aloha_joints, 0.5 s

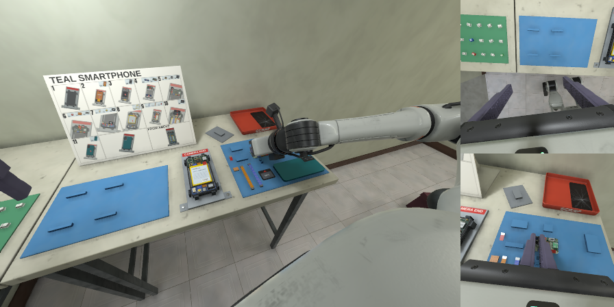R joints 108 77 -119 137 -141 68 -97, 484 -330 34, 70 -13 -71, -18 -98 0, 10. L joints -34 136 55 99 128 -92 44, 418 249 208, 0 0 -100, 0 -100 0, 128. Torso joints 290. Head -28 42. Camera 144 -40 406, 65 -35 -67, -48 -88 0
[-0.598, 2.374, 0.953, 1.736, 2.227, -1.612, 0.767, 1.00, 1.893, 1.347, -2.073, 2.383, -2.453, 1.187, -1.696, 0.08, 0.290, -0.497, 0.733]

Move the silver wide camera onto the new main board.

[-0.598, 2.374, 0.953, 1.736, 2.227, -1.612, 0.768, 1.00, 1.928, 1.108, -1.956, 2.371, -2.318, 1.355, -1.575, 0.04, 0.290, -0.496, 0.733]
